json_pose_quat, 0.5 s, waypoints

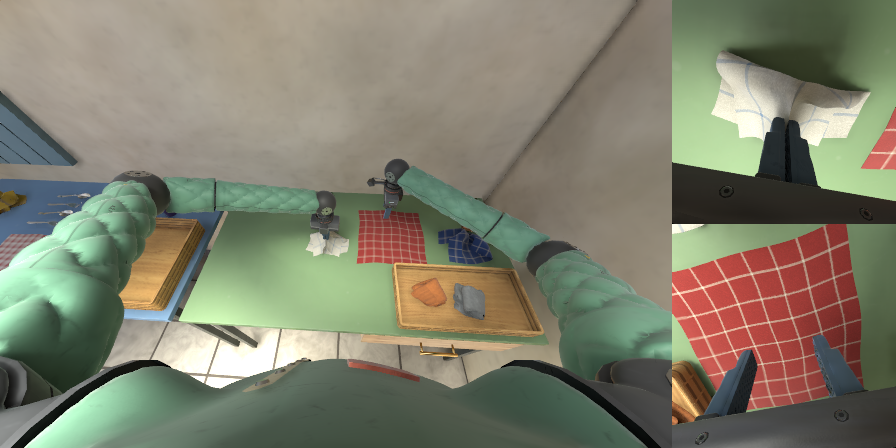R 772 -216 941, 0 1 -100, 99 -11 0, 55. L 683 41 873, 0 0 -100, -12 -99 0, 2. Base. Head 0 52. Camera 142 -2 1667, 61 0 -79, 0 -100 0
{"right": {"position": [0.772, -0.216, 0.941], "rotation": [0.004, -0.746, -0.666, -0.001], "gripper": 0.055}, "left": {"position": [0.683, 0.041, 0.873], "rotation": [0.000, 0.998, -0.059, -0.002], "gripper": 0.002}, "base": [0.000, 0.000, 0.000], "head": [0.000, 0.907]}

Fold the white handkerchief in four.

{"right": {"rotation": [0.003, -0.746, -0.666, -0.001]}, "left": {"position": [0.684, 0.042, 0.912], "rotation": [0.000, 0.998, -0.060, -0.003], "gripper": 0.000}}
